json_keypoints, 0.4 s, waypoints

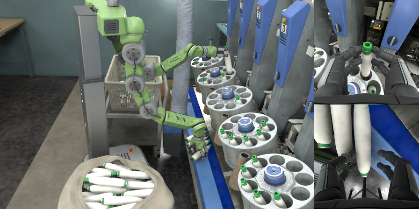R 462 -312 485, 15 8 -99, 41 -91 -1, 52, tips 19 -34 146, 18 34 147, -18 34 146, -18 -33 146. L 751 -23 1043, 100 0 -10, 1 -99 12, 13, tips 18 15 145, 18 -14 145, -18 -18 146, -18 18 146. Base. Camera -262 -1367 1566, 33 80 -50, 93 -36 3
{"right": {"points": [443.5, -320.8, 603.2, 446.8, -278.9, 485.1, 476.7, -344.7, 484.7], "thumb": [18.6, -34.0, 146.1], "index": [18.4, 34.2, 146.5], "middle": [-18.4, 34.5, 146.3], "ring": [-18.4, -33.3, 146.0]}, "left": {"points": [631.7, -22.3, 1054.7, 751.3, -39.1, 1044.9, 751.0, -6.6, 1041.1], "thumb": [18.4, 15.0, 145.1], "index": [18.4, -13.7, 144.7], "middle": [-18.4, -18.0, 145.8], "ring": [-18.4, 18.5, 145.9]}, "base": [0.0, 0.0, 0.000]}

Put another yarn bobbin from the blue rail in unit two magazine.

{"right": {"points": [443.4, -318.7, 590.4, 448.8, -277.0, 472.3, 478.1, -343.3, 472.5], "thumb": [18.6, -33.4, 146.1], "index": [18.4, 34.8, 146.5]}, "left": {"points": [655.7, -32.3, 980.3, 775.3, -42.1, 970.0, 775.0, -21.8, 967.6], "thumb": [18.4, 4.2, 140.9], "index": [18.4, 3.0, 137.7], "middle": [-18.4, 3.7, 136.8], "ring": [-18.4, -3.2, 137.1]}, "base": [0.3, 0.1, 0.000]}
